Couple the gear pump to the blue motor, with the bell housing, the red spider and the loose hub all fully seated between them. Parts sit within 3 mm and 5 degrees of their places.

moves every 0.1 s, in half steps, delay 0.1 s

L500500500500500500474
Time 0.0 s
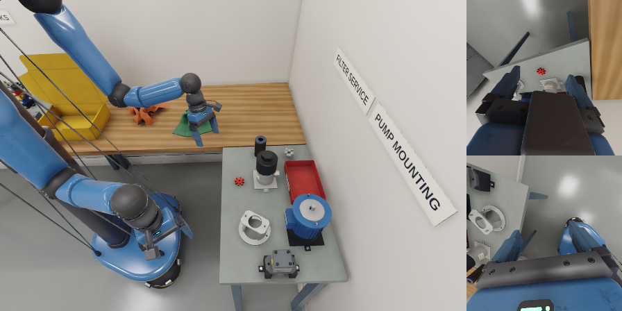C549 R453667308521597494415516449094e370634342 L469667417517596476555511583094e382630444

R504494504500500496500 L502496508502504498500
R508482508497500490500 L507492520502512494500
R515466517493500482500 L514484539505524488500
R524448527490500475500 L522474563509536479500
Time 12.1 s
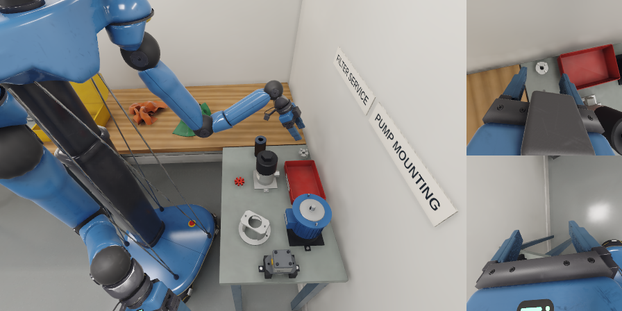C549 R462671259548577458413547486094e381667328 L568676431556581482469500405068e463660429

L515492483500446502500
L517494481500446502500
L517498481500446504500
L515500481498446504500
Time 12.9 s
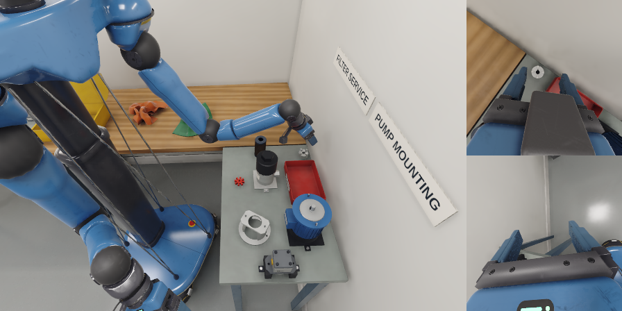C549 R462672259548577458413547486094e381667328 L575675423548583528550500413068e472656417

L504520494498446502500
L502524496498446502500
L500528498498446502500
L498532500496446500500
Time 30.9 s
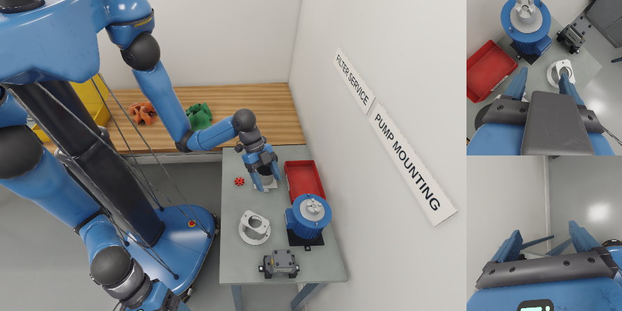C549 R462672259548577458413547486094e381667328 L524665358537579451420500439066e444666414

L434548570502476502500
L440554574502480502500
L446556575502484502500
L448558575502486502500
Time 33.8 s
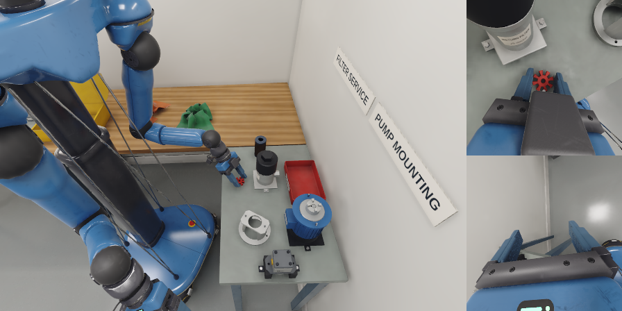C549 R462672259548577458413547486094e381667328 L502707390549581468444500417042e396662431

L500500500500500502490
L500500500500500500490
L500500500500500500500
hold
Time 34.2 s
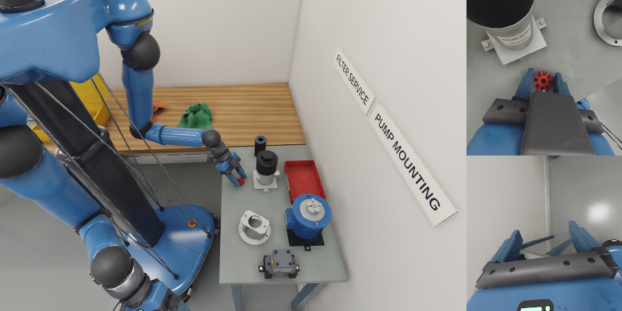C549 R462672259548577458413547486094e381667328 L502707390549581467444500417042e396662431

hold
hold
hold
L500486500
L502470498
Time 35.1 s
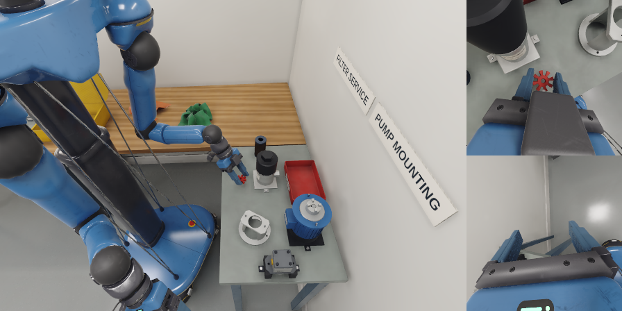C549 R461671259548577458413547486094e381667328 L505696384548581467443500418042e401663431

L536428434500506500500
L538428432498508500500
L544432433498508500500
L552438437500506500500
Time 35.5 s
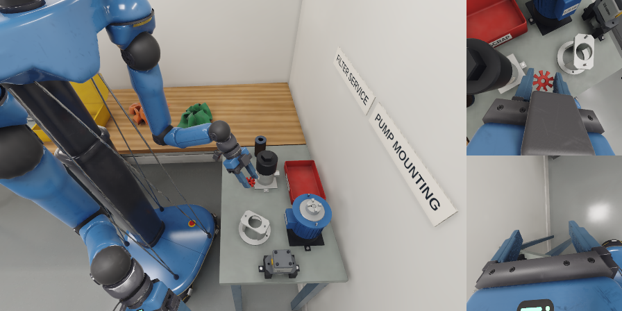C549 R462672259548577458413547486094e381667328 L513680369546581464439500421042e420667426

L563444438500506500500
L569448440500506500500
L575454446500506500500
L579460447
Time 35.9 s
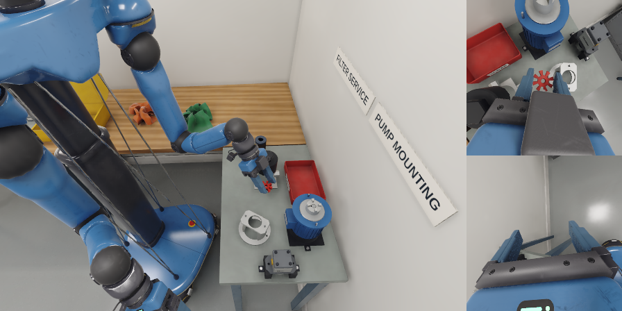C549 R462672259548577458413547486094e381667328 L528667356545581462435500424042e442666413

L581462449498504498500
L581462449498504498500
L583464451500504500500
L581466453500504500500
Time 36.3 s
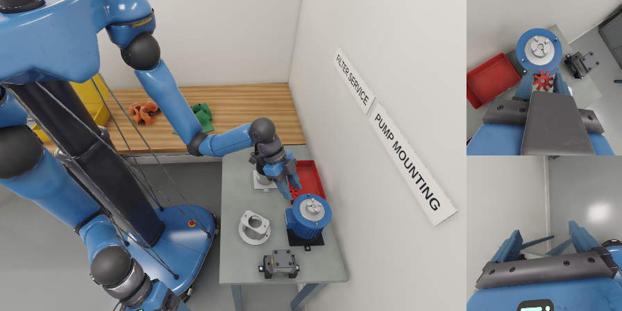C549 R462671259548577458413547486094e381667328 L546659344543581460433500426042e462659402

L568474460500504498500
L552486469
L529504482
L512518493
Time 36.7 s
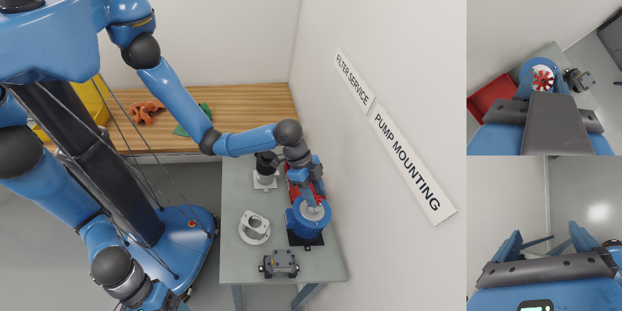C549 R462672259548577458413547486094e381667328 L560655336543581460431500428042e475649394

L504516500
L500508500
L500504500500502500500
L500502500
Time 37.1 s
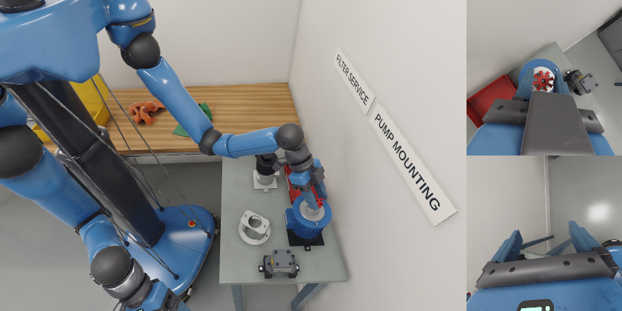C549 R462671259548577458413547486094e381667328 L561658335543581459431500428042e475649394

hold
hold
L498506502
L498514502
L500518502
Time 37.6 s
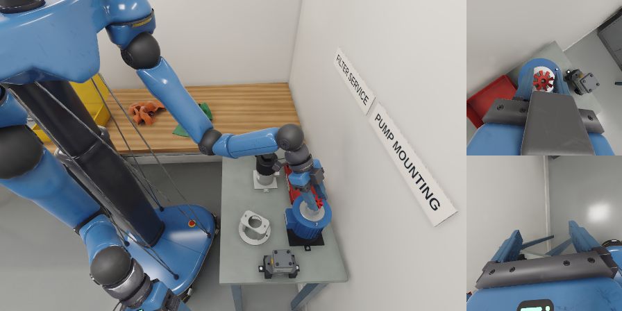C549 R462672259548577458413547486094e381667328 L561659335542581459430500428042e475649394

L500520502
L500518500
L500512500
L500506500
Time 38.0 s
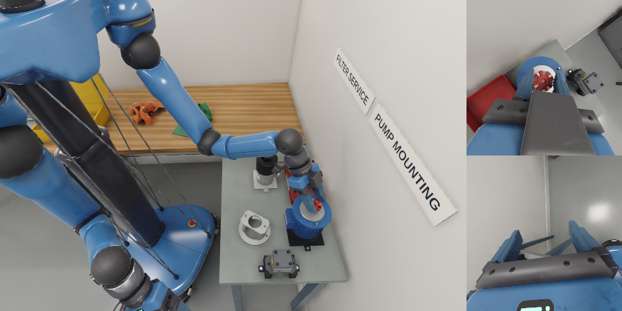C549 R462672259548577458413547486094e381667328 L561663336542581459430500428042e474651395

hold
L500504500
L500504500
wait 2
L500502500500500500512
L500500500500500500516
hold
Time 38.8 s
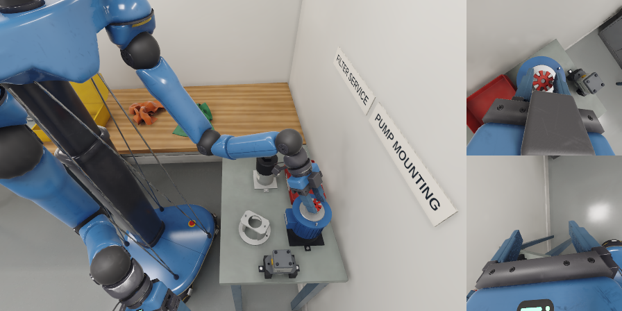C549 R461672259548577458413547486094e381667328 L561663336543581459430500428042e473651396

hold
hold
hold
hold
L496488504
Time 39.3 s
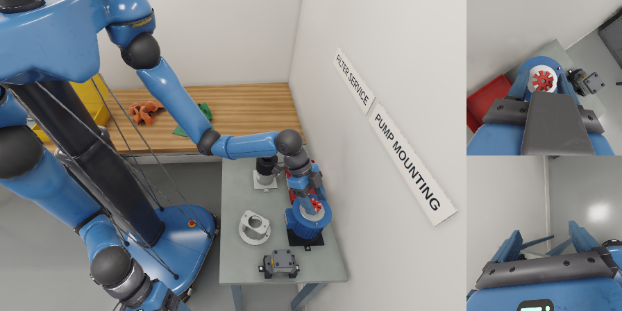C549 R462671259548577458413547486094e381667328 L561663336543581459430500428058e473651396

L488478509
L471480512498498500500
L451492517498494500500
L429508520498492498500
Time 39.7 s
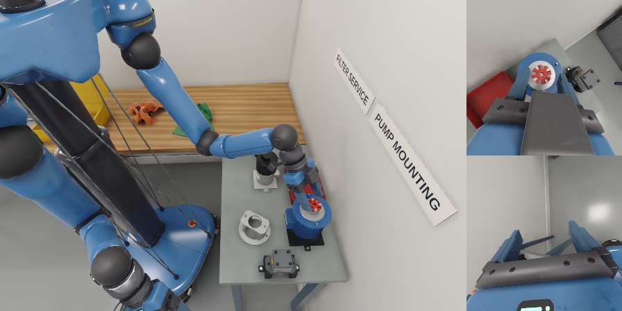C549 R462672259548577458413547486094e381667328 L556660338543580459431500427058e472652396

L415522519498490498500
L409530517498490498500
L409534513498490498524
L408538507498488498500
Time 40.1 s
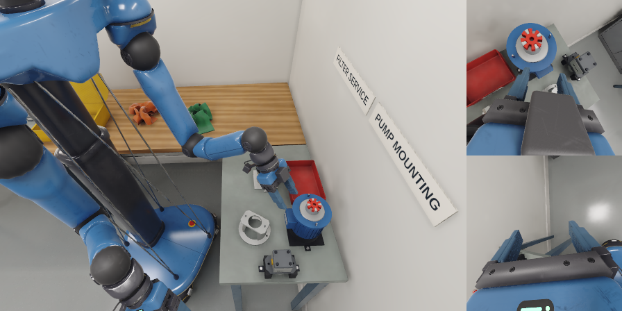C549 R462672259548577458413547486094e381667328 L537665342548579461437500422058e457661402

L410542503500488498500
L410542501500490498500
L412542499498492498500
L426540498498492498500
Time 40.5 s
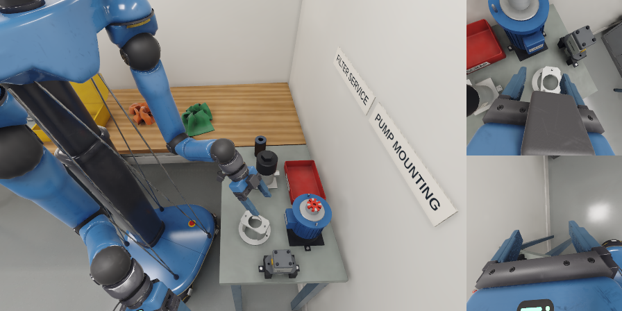C549 R462672259548577458413547486094e381667328 L517674342552578465444500417077e439666411

L444538497498492498500
L470534496
L492528494
L502518496
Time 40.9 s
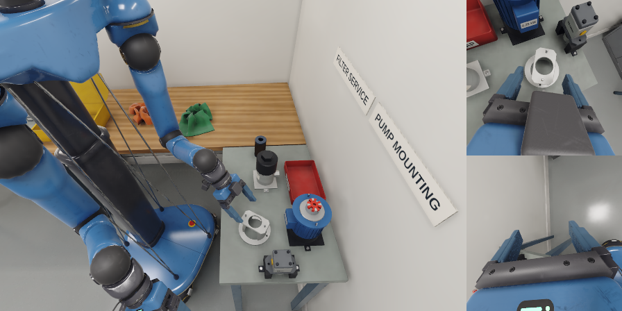C549 R461671259548577458413547486094e381667328 L506682342555576466448500415082e429668420

L504508498
hold
hold
hold
L506506498
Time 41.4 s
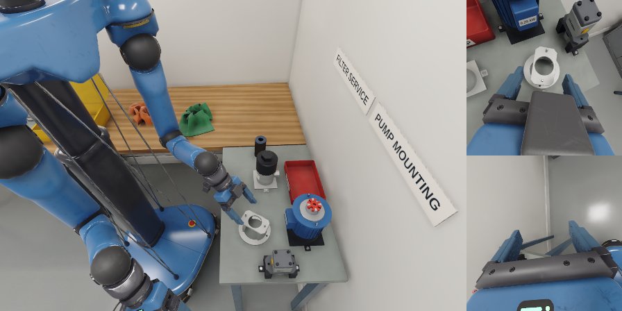C549 R462672259548577458413547486094e381667328 L507684341555577466448500415082e429668420

L512516493
L521528487
L527536482
L525534485
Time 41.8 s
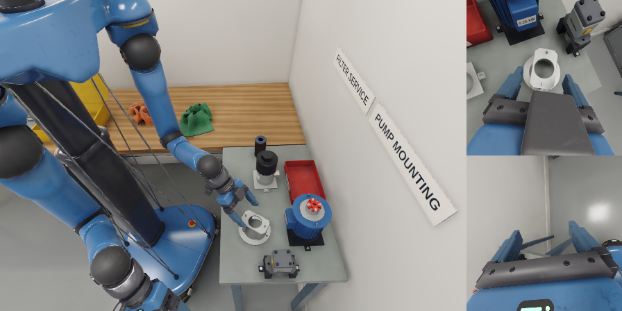C549 R462671259548577458413547486094e381667328 L510687340555577466448500415082e430668419

L519528487
L514520491
L510514495
L506508498
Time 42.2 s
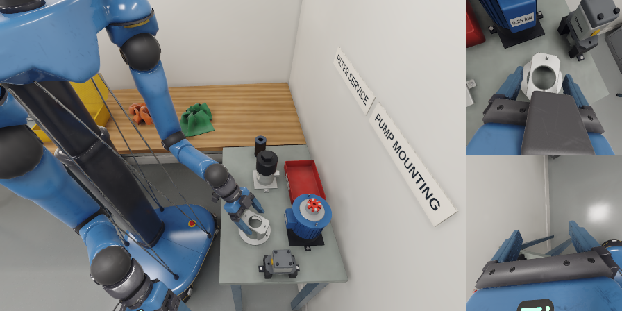C549 R462672259548577458413547486094e381667328 L514694337555577466448500415082e432667416

hold
hold
L500498500500500500460
L500498500500500500460
L500498500500500500460
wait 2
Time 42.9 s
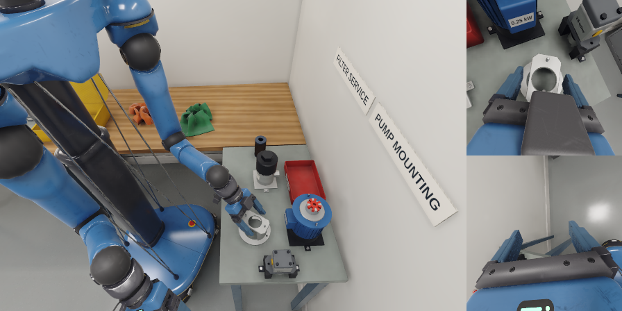C549 R462672259548577458413547486094e381667328 L515695337555577466448500415082e433667416

L500500500500500500460
L500500500500500500460
L500500500500500500490
L500500500500500500490
L500500500500500500490
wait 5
L500486500
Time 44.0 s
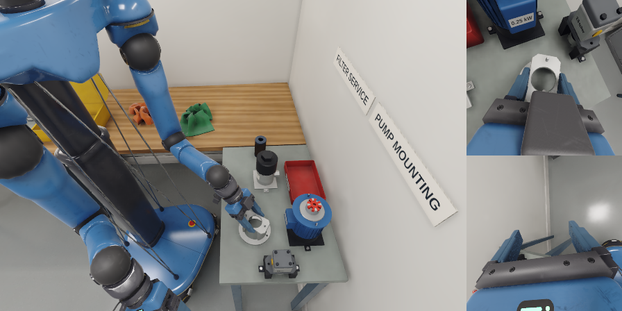C549 R462672259548577458413547486094e381667328 L515695336555577466448500415057e433667416

L500468498
L506438496500510500500
L510414493500520500500
L516400493500528498500
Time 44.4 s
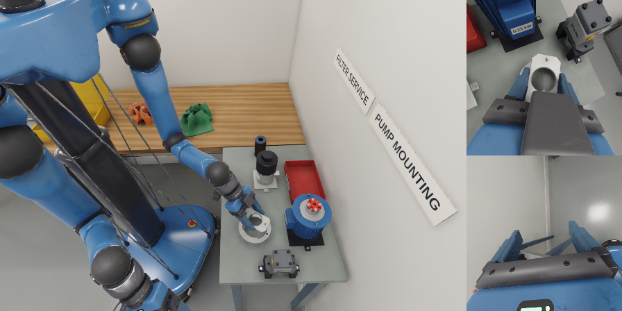C549 R462672259548577458413547486094e381667328 L516688336553577465445500417057e434667414

L518394491500532498500
L518392491500532500500
L521394491500534500500
L529398490498536500500
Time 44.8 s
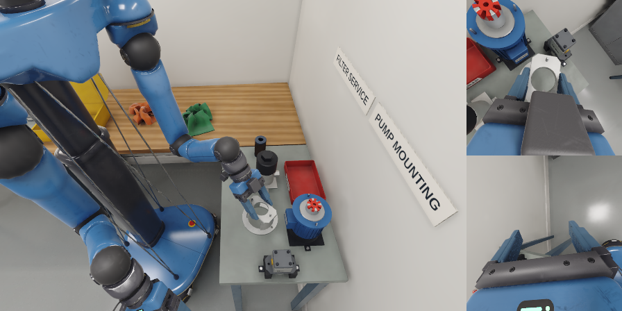C549 R462671259548577458413547486094e381667328 L519665334544577454427500431057e445665406

L542406494498540500500
L562426498500542498500
L582446501500544498500
L593470507500542500500
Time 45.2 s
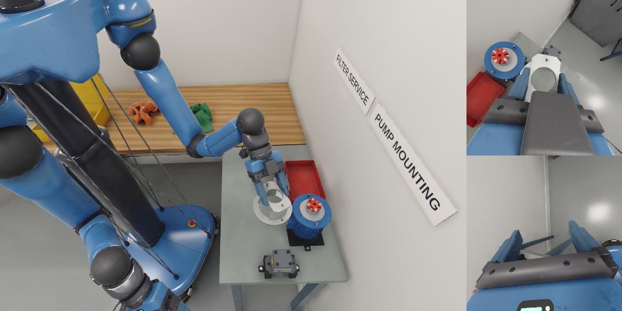C549 R461672259548577458413547486094e381667328 L529646333527577442410500457057e465656398

L597490510500538500500
L593500509498534498500
L583504509498530498500
L558520507500522500500
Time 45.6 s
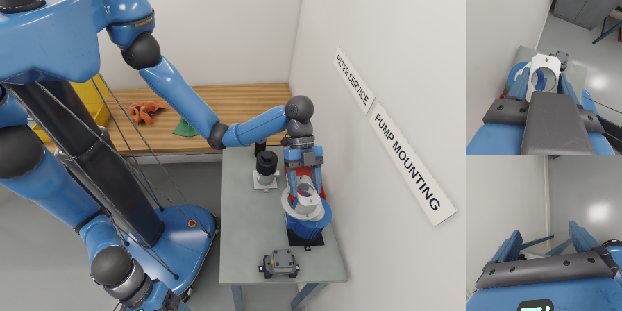C549 R462672259548577458413547486094e381667328 L550642334508576436401499487057e485643398

L534534504502512500500
L514536501
L502530500500500498500
L498518500
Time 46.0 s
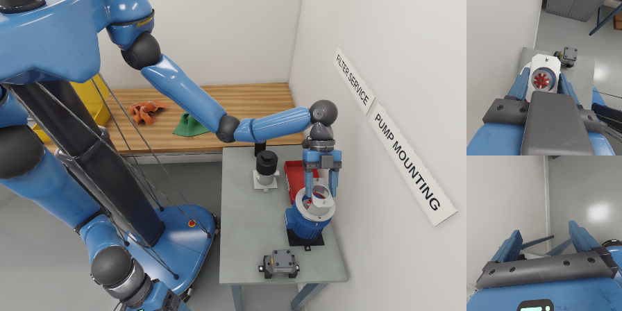C549 R462672259548577458413547486094e381667328 L559648336500577436400499498057e491637398

L498508500
L498502500
hold
hold
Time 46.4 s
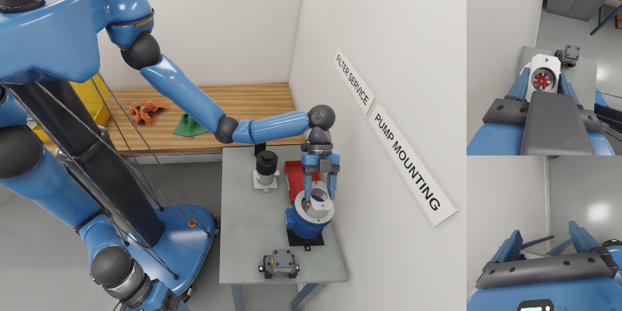C549 R462672259548577458413547486094e381667328 L559652335501577436400500498057e490639399

L498504500
L498512500
L498520500
L498520500
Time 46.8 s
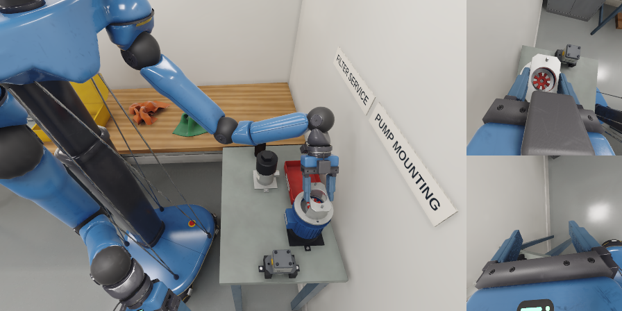C549 R462672259548577458413547486094e381667328 L559654335501577436400500498057e490639399

L498516500
L500512500
L500506502
L498502502
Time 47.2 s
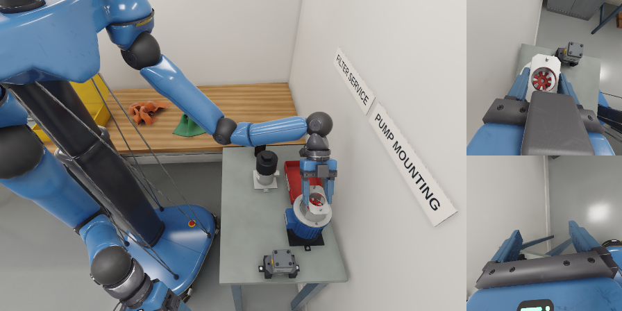C549 R462672259548577458413547486094e381667328 L559657335501577436400500498057e488641399

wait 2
L500502500
hold
L500504500500500500512
L500502500
L500500500500500500516
hold
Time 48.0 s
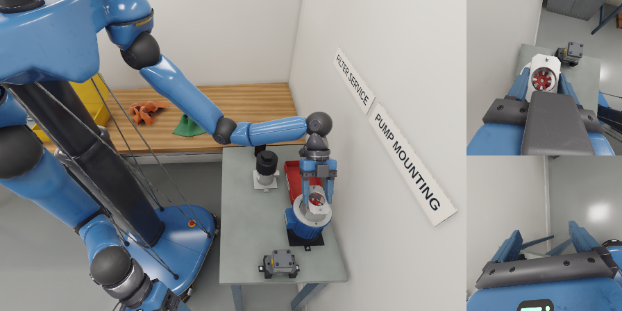C549 R461672259548577458413547486094e381667328 L559657335501576436400500498057e488641399

hold
hold
hold
hold
L498486508
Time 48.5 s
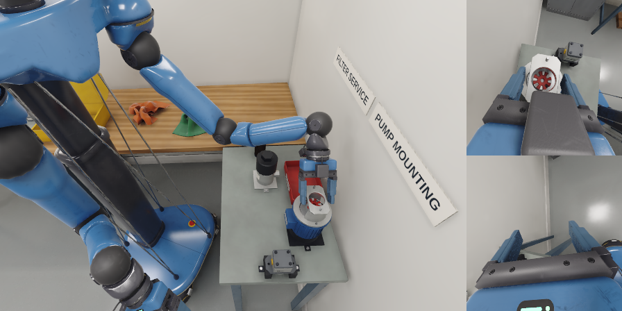C549 R462672259548577458413547486094e381667328 L559658335501576436400500498073e488641399

L499472514
L497458518500496500500
L489450515500492500500
L475456487500482500500
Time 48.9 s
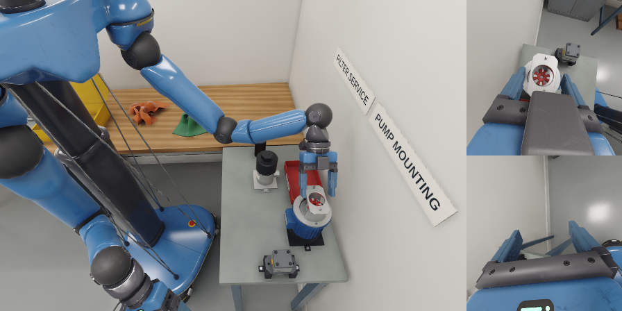C549 R462672259548577458413547486094e381667328 L558650338502576436400500496073e489640400

L461466456498470500500
L450474437498460500500
L444480431500452500506
L446500439500448500500
